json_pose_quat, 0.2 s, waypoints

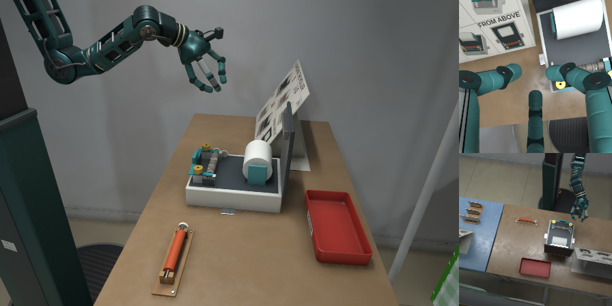R 231 -463 1064, 16 -51 -85, -82 41 -40, 33, tips 0 -27 152, 20 12 151, -20 12 151. Base. Camera -606 -765 1353, 83 25 -50, 31 -95 2
{"arm": {"position": [0.231, -0.463, 1.064], "rotation": [0.056, 0.469, -0.839, 0.270], "gripper": 0.033, "thumb": [0.000, -0.027, 0.152], "index": [0.020, 0.012, 0.151], "middle": [-0.020, 0.012, 0.151]}, "base": [0.000, 0.000, 0.000]}

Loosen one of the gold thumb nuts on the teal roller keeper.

{"arm": {"position": [0.221, -0.458, 1.039], "rotation": [0.050, 0.441, -0.864, 0.239], "gripper": 0.028, "thumb": [0.000, -0.023, 0.151], "index": [0.015, 0.009, 0.149], "middle": [-0.015, 0.009, 0.149]}}
